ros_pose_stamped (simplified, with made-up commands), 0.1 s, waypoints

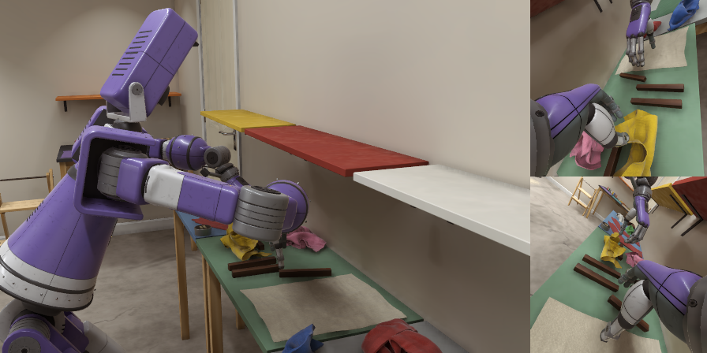R 467 -31 88, 8 8 -99, 18 98 9, 93, tips 15 -7 124, 21 101 125, 4 101 125, -12 101 122. L 453 231 115, 0 0 -100, -70 71 0, 30, tips 15 -24 124, 21 -69 125, 4 -70 125, -13 -70 121. Base. Camera 17 -1287 605, 31 93 -22, 95 -32 -2
right_pose: {position: {x: 0.4673, y: -0.0314, z: 0.0881}, orientation: {x: 0.091, y: 0.994, z: 0.041, w: 0.034}}
right_gripper: {position: 0.0925}
right_thumb: {thumb_x: 0.0153, thumb_y: -0.0069, thumb_z: 0.1241}
right_index: {index_x: 0.0210, index_y: 0.1006, index_z: 0.1252}
right_middle: {middle_x: 0.0040, middle_y: 0.1007, middle_z: 0.1252}
right_ring: {ring_x: -0.0125, ring_y: 0.1012, ring_z: 0.1216}
left_pose: {position: {x: 0.4528, y: 0.2311, z: 0.1153}, orientation: {x: 0.380, y: -0.925, z: 0.001, w: 0.002}}
left_gripper: {position: 0.0301}
left_thumb: {thumb_x: 0.0153, thumb_y: -0.0245, thumb_z: 0.1242}
left_index: {index_x: 0.0206, index_y: -0.0694, index_z: 0.1254}
left_middle: {middle_x: 0.0038, middle_y: -0.0696, middle_z: 0.1251}
left_ring: {ring_x: -0.0127, ring_y: -0.0698, ring_z: 0.1213}
base: {forward: 0.0000, left: 0.0000, turn_left: 0.000}

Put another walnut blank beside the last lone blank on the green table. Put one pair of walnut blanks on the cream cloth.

right_pose: {position: {x: 0.4565, y: 0.0128, z: 0.0846}, orientation: {x: 0.089, y: 0.995, z: 0.040, w: 0.034}}
right_thumb: {thumb_x: 0.0152, thumb_y: -0.0063, thumb_z: 0.1244}
right_index: {index_x: 0.0211, index_y: 0.1007, index_z: 0.1252}
right_middle: {middle_x: 0.0039, middle_y: 0.1011, middle_z: 0.1253}
right_ring: {ring_x: -0.0125, ring_y: 0.1014, ring_z: 0.1216}
left_pose: {position: {x: 0.4712, y: 0.2766, z: 0.1124}, orientation: {x: 0.538, y: -0.843, z: -0.001, w: 0.000}}
left_thumb: {thumb_x: 0.0154, thumb_y: -0.0244, thumb_z: 0.1242}
left_index: {index_x: 0.0206, index_y: -0.0695, index_z: 0.1253}
left_middle: {middle_x: 0.0040, middle_y: -0.0696, middle_z: 0.1258}
left_ring: {ring_x: -0.0127, ring_y: -0.0699, ring_z: 0.1213}
base: {forward: 0.0003, left: 0.0000, turn_left: 0.001}
